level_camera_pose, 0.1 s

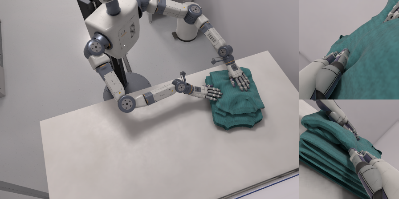R 297 1315 700, 38 92 -4, 92 -38 -5, 29, tips 55 104 74, 27 143 97, 4 153 102, -18 145 97, -40 123 85. L 490 1315 782, 17 92 -37, -40 40 83, 30, tips 55 -103 74, 27 -144 97, 5 -153 102, -18 -144 97, -40 -123 85. Base. Camera 1333, -3 89 46, 100 4 0
R574829425538592496592462495029t500500500i500500500m500500500r500500500l500500500 L623829446517592463460540583030t500500500i500500500m500500500r500500500l500500500 B500500500

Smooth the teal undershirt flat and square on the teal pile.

R574829424535593496593464493025i499498503m497493507r499499502 L622829445515593465461538584027t499499501i500500501m503504505r501502503
